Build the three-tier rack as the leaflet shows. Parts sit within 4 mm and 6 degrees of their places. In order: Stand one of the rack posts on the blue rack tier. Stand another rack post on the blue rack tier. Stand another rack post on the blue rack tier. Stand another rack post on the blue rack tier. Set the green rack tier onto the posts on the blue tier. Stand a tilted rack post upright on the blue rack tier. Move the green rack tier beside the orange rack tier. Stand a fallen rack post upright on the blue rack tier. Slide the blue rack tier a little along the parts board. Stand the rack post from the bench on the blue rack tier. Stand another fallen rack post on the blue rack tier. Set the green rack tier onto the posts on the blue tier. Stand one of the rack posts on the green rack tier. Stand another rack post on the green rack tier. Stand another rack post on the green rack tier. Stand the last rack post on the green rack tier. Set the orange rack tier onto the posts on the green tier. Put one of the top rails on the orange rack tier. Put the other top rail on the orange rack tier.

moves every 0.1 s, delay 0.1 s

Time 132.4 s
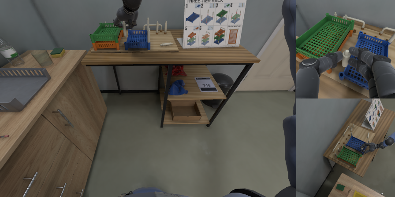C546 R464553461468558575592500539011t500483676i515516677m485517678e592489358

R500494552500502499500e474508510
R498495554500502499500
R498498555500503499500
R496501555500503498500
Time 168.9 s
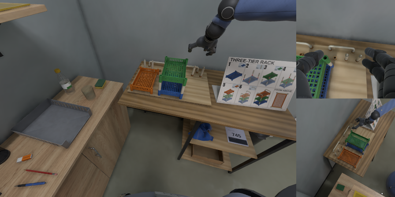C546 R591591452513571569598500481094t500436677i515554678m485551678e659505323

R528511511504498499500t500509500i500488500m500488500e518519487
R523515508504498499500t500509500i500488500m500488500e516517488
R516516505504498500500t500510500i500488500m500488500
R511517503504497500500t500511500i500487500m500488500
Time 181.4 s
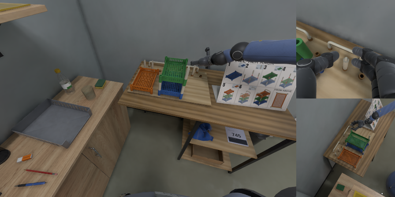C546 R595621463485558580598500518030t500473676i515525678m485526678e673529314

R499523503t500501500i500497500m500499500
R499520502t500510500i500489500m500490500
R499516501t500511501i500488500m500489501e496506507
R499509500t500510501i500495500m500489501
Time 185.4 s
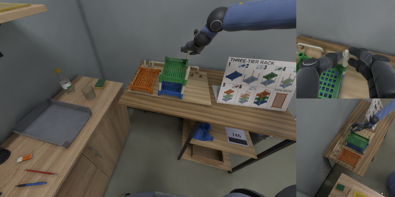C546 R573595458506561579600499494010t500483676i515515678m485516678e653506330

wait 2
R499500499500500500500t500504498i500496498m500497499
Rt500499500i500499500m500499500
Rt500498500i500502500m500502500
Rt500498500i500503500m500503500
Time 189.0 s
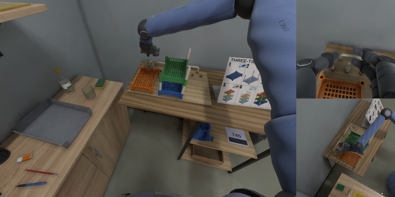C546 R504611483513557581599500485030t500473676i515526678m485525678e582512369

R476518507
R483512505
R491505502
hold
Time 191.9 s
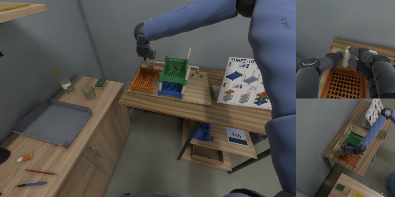C546 R500608469507557582600500492011t500483676i515516678m485517678e586508367

R514471455499497499500e528476483
R513471455499496499500e529477481
R514471455498496500500e531478479
R515471454498496500500
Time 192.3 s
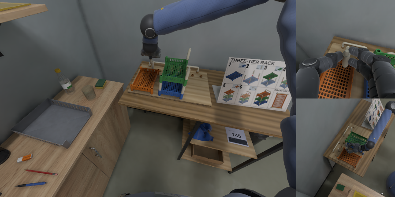C546 R506596451502557582600500497011t500483676i515516678m485517678e600497359

R515475453499496499500
R515480451499496499500
R516486450498496500500e531488478
R516492450498496500500e529490479
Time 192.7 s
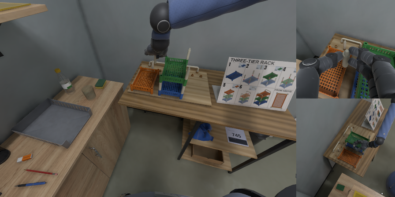C546 R513586431497558582600499504011t500483676i515516678m485517678e612488350

R515496453499496499500
R512500460499496499500
R508505472
R504508483499499500500
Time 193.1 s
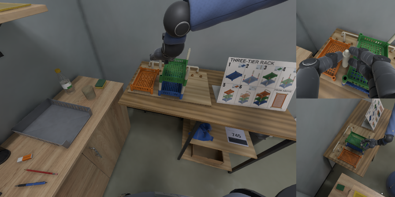C546 R520584412492559581599499510011t500483676i515516678m485517678e623485342

R500506493
R499502497
hold
hold
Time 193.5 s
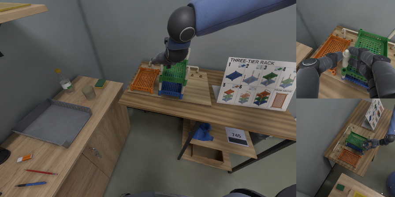C546 R521587408491559580599499511011t500483676i515516678m485517678e624486342

R499504495
R499510493
R498513494e498507505
R498513497
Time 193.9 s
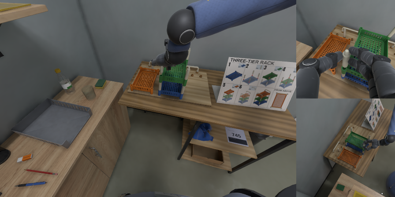C546 R521589407491559580599499511011t500483676i515516678m485517678e624486343

R499511498
R499510499
R499506499
hold
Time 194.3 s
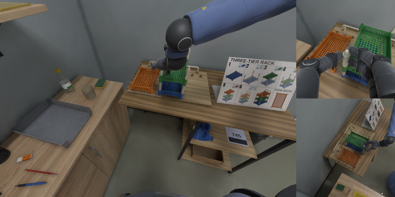C546 R521594406491559580599499511011t500483676i515516678m485517678e622489345

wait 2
Rt500506498i500496499m500495498
Rt500502499i500498499m500498499
Rt500499500i500501500m500501500
Rt500498500i500502500m500502500
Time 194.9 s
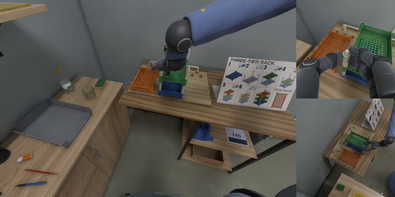C546 R521595406491559580599499511011t500483676i515516678m485517678e622489346

R499499499t500497500i500503500m500503500
Rt500496500i500504500m500505500
Rt500492500i500507500m500507500
hold
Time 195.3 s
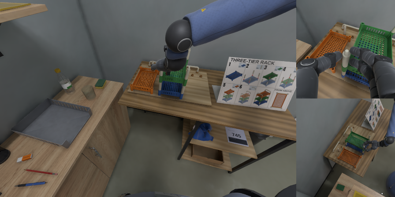C546 R521595406492559580599499511019t500479676i515520678m485521678e622489345

Ri500505500
hold
hold
hold
R499489498
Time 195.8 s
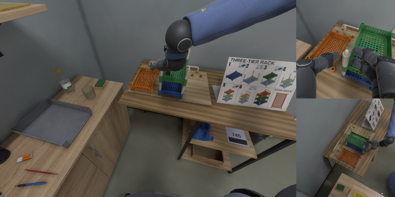C546 R521595406491559580599499511030t500473676i515525678m485526678e622489346

R499478499
R498467502e510485485
R497463508500501500500
R494472525500503500500
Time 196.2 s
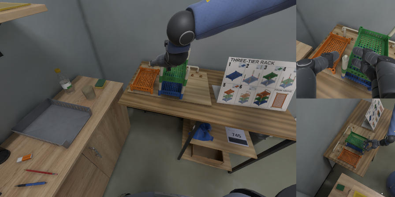C546 R521587407491559580599499511030t500473676i515526678m485526678e624485342

R492487543501505500500
R490497553501505500500e485510515
R490499553501505500500e482509516
R491498551502506500500e481510517
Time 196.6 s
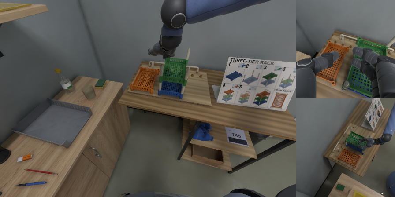C546 R518580423496559580600499505030t500473676i515526678m485526678e619484344

R491499550502506500500e479513518
R491507548501505500500e479518520
R491516546501505500500e478522522
R492528541502504500500e477525523
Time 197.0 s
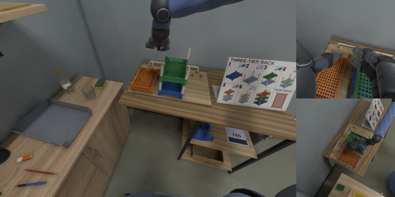C546 R515581445503559581600499497030t500473676i515526678m485526678e610488351

R493537536502504500500
R493540533502504500500
R493540533502504500500
R493541533501504500500
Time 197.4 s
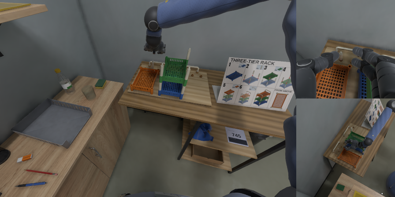C546 R513596462508558581600499490030t500473676i515526678m485526678e599498360

R493540532501504500500
R494536529502504500500
R494531525502503500500e478527513
R496523518501502500500e483520509
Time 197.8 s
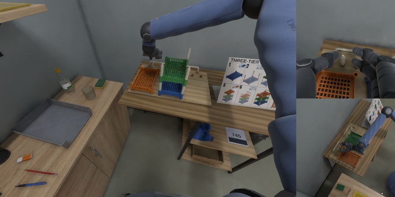C546 R510612476514557581599499484030t500473676i515526678m485526678e589512368

R497516512
R498507505
R499501501
hold
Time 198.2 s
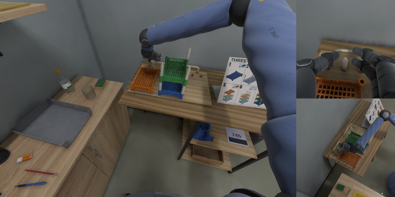C546 R510620482515557581598499482030t500473676i515526678m485526678e584517370

hold
R498508500
R499517502
R500523503
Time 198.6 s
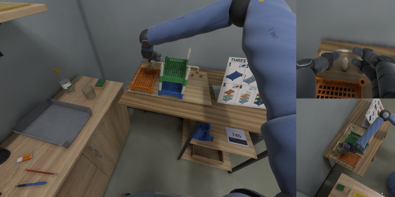C546 R509621483515557581598500482030t500473676i515526678m485526678e584518371

R500523503t500503500i500496500m500497500
R500519502t500511500i500489500m500489500
R500515500i500489500
R499508500t500501500i500499500m500499500
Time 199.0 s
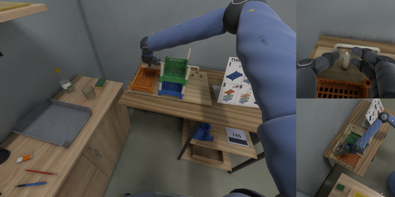C546 R510631484515557581598500482023t500476676i515522678m485523678e582524372

Rt500502499i500498499m500498499
Rt500506497i500495498m500496498
Rt500510497i500492498m500492498
hold
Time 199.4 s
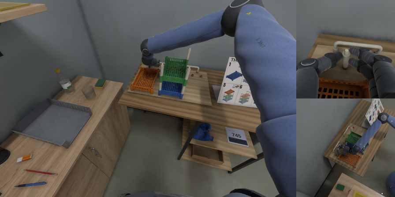C546 R510634485515557581598500482013t500482676i515517677m485518677e582526373

hold
R499489499i500494498
R499477499m500493498
R499464499t500508497
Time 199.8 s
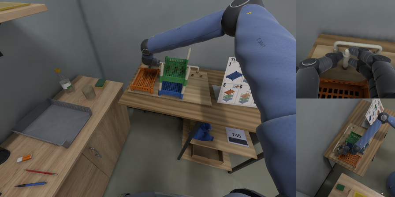C546 R510633485515557581598500482011t500483676i515516678m485517678e582525372

R499456498500499500500
R499449498500498500500
R499446499500497500500e511470489
R499444500499496500500e511469488
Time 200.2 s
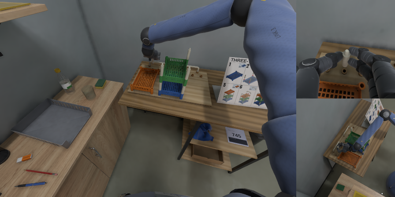C546 R510615484514557581599500484011t500483676i515516678m485516678e586515369

R502445499499496500500
R511450492499495500500
R521460484499493500500
R534475477499492500500
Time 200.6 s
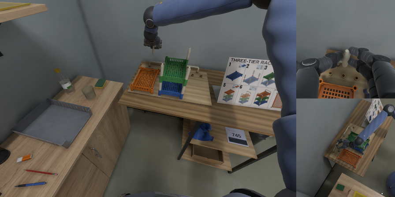C546 R512593484508558581599500490011t500483676i515516678m485516678e594502363

R541490473499492500500
R541498473498493500500
R534500476498494500500e549502476
R525500481499495500500e537503481
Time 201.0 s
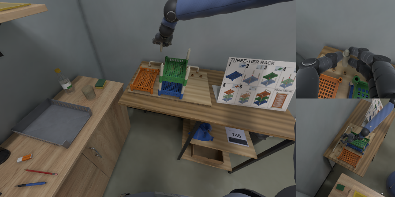C546 R527587474500559581600500501011t500483676i515516678m485516678e617498353

R517500486499496500500e527504486
R509500493
hold
R499498499
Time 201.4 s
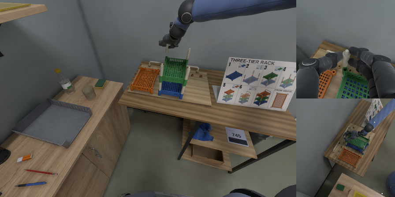C546 R535587468495560580600500507011t500483676i515516678m485516678e628498346

hold
hold
hold
R500504496500500499500
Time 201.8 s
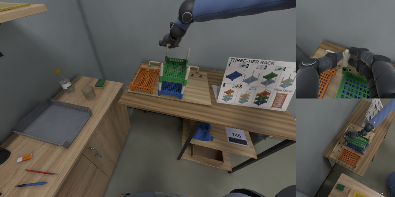C546 R535587468495560580600500507011t500483676i515516678m485516678e629498346

R500509494500500498500
R499512495
R499512497
R499512498
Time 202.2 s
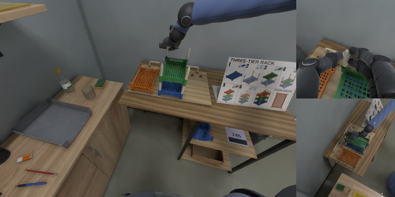C546 R536591467496560580600498507011t500483676i515516678m485516678e628499347

R499510499
R499506499
hold
hold
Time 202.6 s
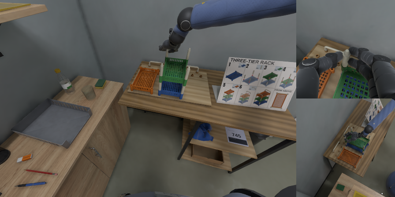C546 R536595467496560580600498506010t500483676i515516678m485516678e628501348

hold
Rt500505498i500495498m500495498
Rt500502499i500498499m500498499
R499500499t500499500i500501500m500501500
Rt500498500i500502500m500502500
Rt500497500i500504500m500504500
Rt500496500i500505500m500505500
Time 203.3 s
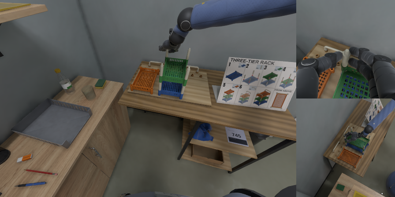C546 R536595467496560580600498507014t500481676i515517678m485518678e628501348

Rt500493500i500507500m500507500
Rt500494501
Ri500504501
hold
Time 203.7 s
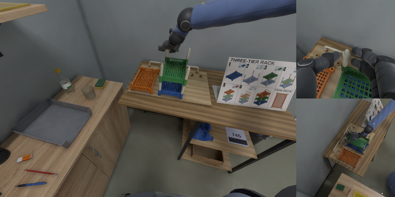C546 R536595467496560580600498507027t500474676i515524678m485525678e628501348

hold
hold
R499488499
R499476498
R498462498t500499500e500484492
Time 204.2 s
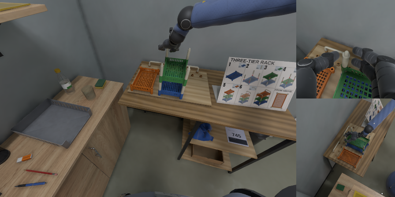C546 R536592467496560580600498507029t500474677i515525678m485525678e629501347

R495456497499501500500t500496500i500504500m500504501e495479492
R480459490498503500500t500487500i500512500m500512501e482477499
R465469481497505500500t500480500i500520499m500520500e468477507
R454481476496507500500t500475500i500525500m500525500e455477512
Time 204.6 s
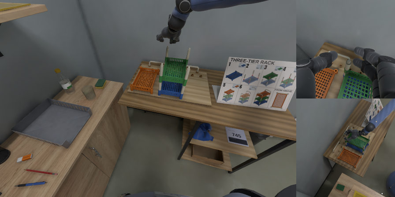C546 R531576464497561579600499504044t500466677i515532679m485532678e625491345

R450490473495508500500t500473500i500527500m500528500e448480515
R449495472495508500500t500473500i500528500m500528500e445484515
R449498472495508501500t500476500i500525500m500528500e444486514
R453508473494508501500t500472499i500523500m500525499
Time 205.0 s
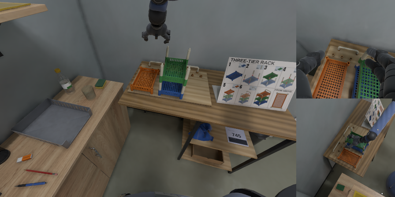C546 R511572452505567574600500494109t500433677i515565679m485565679e605482349

R457519476494507500500t500479499i500518500m500519499
R471536484495506500500t500488500m500513499
R485548493497506500500t500496500i500508499m500506500
R495555497497505500500e481529520
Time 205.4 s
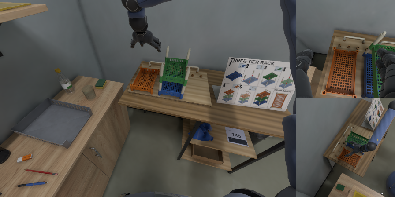C546 R497584445511572568599500484152t500409677i515587679m485590678e585482356

R498554498498504500500e486530518
R499548498498503501500t500499500e489529516
R499543498498503501500
R499531499498502500500
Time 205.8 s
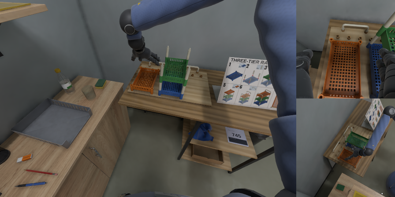C546 R496607444515575565598500478152t500408677i515590678m485590678e577494363

R499523498
R499511499
hold
hold
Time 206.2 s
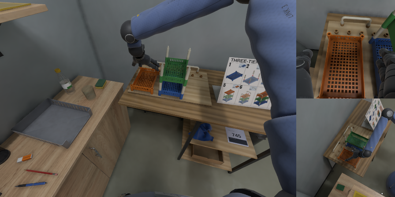C546 R496616444516575564597500477152t500408677i515590678m485590678e575500366

hold
R499507499
R499517498
R499527498
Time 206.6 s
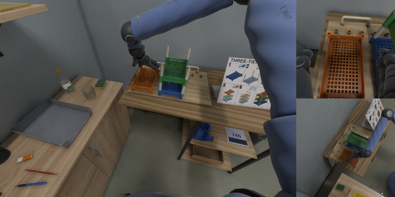C546 R496618444516575564597500477152t500408677i515590678m485590678e575501367

R499531499
R499532498
R499530498e495520507
R499526498
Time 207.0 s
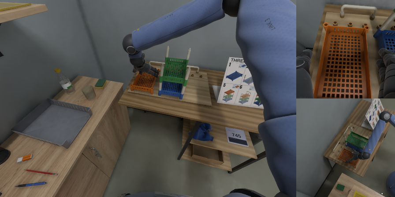C546 R496632444516576564597500477152t500408677i515590678m485590678e573509370

R499522498t500505500i500495500m500496500
R499519499m500495500
R499516499i500495500
R499508499t500504500i500496500m500496500
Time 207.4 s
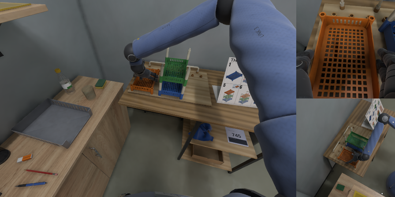C546 R496642444516575564597500477151t500412677i515586678m485586678e571515372

Rt500500501i500499500m500499500
Rt500510503i500493502m500491503
Rt500521506i500484504m500483505
R499498499t500530506i500478505m500477506
R499489499i500478505
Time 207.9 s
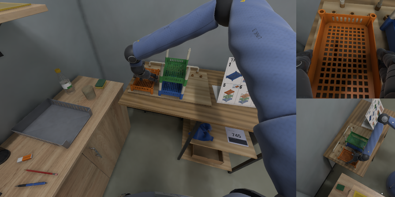C546 R496643444516576564597500477148t500414677i515583678m485585678e571517372

R499478499t500529505i500477504m500477505
R500464499
R500455499e507474491
R499449499e508470489
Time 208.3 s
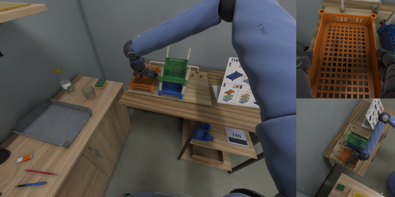C546 R496635443515575564597500477146t500415677i515583679m485584678e573512370

R498445499e507470488
R499444499t500527505i500478504m500479505e508471488
R499444499e508472487
R499443500e507473487
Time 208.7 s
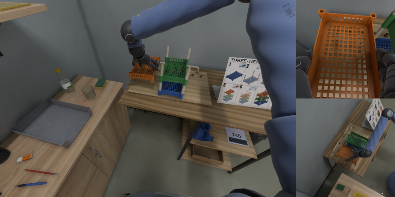C546 R496613443515575564597500477146t500415677i515583679m485583678e576498365

R499444499500500500500t500526505i500480504m500480504e507474486
R499444499m500481504e506474486
R500445499t500525505e505473484
R507448497500499499500i500481504m500482505e505462477
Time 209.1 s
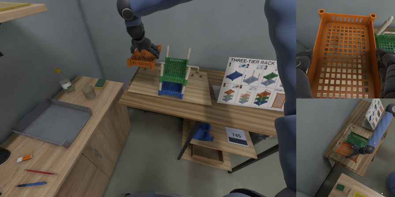C546 R496589444515576564597500477146t500414677i515583679m485583678e579485359

R518455494t500524505e515465475
R533471490500498500500e534481480
R547491488500498500500e550497484
R554501487e554504486
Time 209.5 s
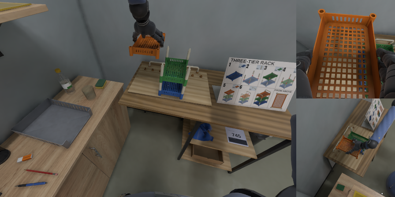C546 R504571442514575564598499479146t500414677i515583679m485584678e587472349

R553505486e552507486
R549505486e549508485
R548506485e549510483
R545505486e545511483
